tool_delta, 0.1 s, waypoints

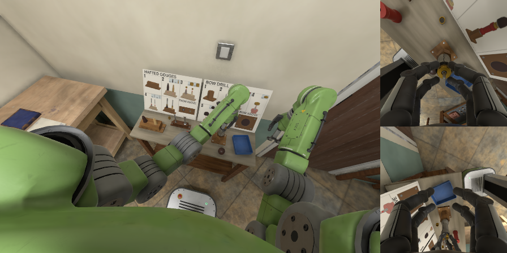R 419 565 302, -1 100 0, -39 -1 -92, 36, tips 19 -25 147, 18 26 147, -18 26 147, -18 -26 147. L 198 629 391, 0 100 0, 81 0 58, 15, tips 18 15 147, 18 -15 147, -18 -16 146, -18 16 146. Base. Camera 798, 0 85 53, 100 0 0

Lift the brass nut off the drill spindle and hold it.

R500500500500500500499t500500500i500499499m500500500r500500500 L500500499500500498489t500494500i500505500m500504500r500495500 B500501500
